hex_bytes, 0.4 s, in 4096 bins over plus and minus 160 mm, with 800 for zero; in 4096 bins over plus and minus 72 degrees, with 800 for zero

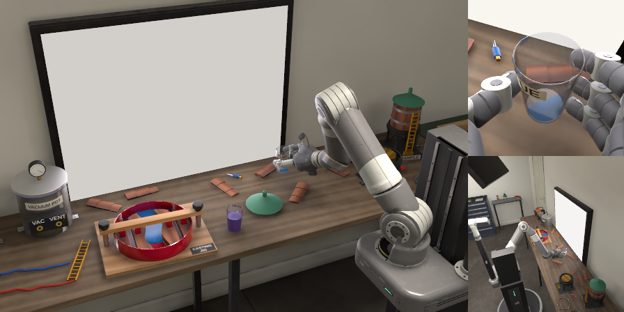R 200 1113 1841, -61 42 67, 74 0 68, 49, tips 0 -37 176, 30 33 178, 0 35 178, -30 34 178. Base. Camera 1226, 0 51 86, 100 -1 0

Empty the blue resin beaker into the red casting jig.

74D8CA8217DD800813C77800800800800800800800800800800800800800800800
